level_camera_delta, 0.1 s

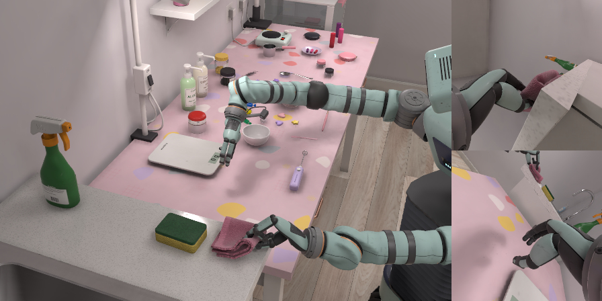R 14 838 1200, -15 97 -18, -27 -21 -94, 37, tips 12 15 104, 18 64 105, 3 64 105. L 54 742 767, -91 37 -17, 40 90 -15, 0, tips 8 -32 104, 14 -46 106, 5 -38 53. Camera 917, 0 56 83, 100 -1 0

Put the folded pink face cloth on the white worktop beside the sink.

R500500500t500500500i500499501m501500500 L501500500t508475489i505527485m500500500
